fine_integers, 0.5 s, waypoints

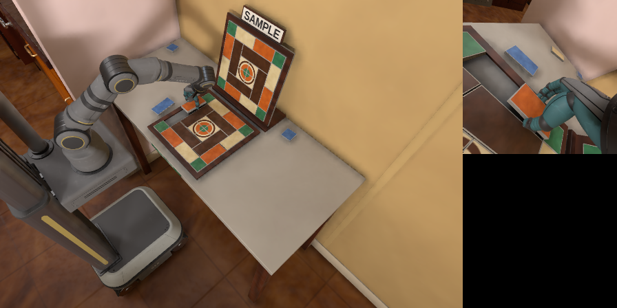R 506 -32 40, 0 -8 -100, 1 100 -8, 43, tips 14 10 105, 18 66 105, 4 66 106. Base. Camera 25 -777 960, 38 40 -83, 73 -68 1
50594,-3220,4012,177,31384,-1314,4314,1380,1031,10467,1779,6587,10507,392,6623,10555,0,0,0

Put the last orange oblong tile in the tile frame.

50907,-3303,3233,177,31380,-1314,2825,1382,1931,10367,1679,5987,10407,392,6323,10455,16,3,0
